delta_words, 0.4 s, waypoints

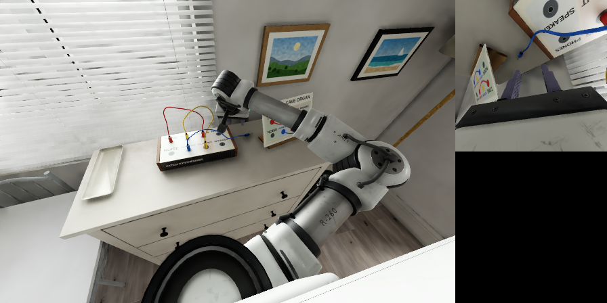R 35 367 514, 17 85 50, -98 7 21, 43. Base. Head -15 47. Camera 505, 0 73 69, 100 0 0

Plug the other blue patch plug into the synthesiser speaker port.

R right 33 down 65 away 44 tipnear 4 cw 27 tipleft 6 B500500500 E500500
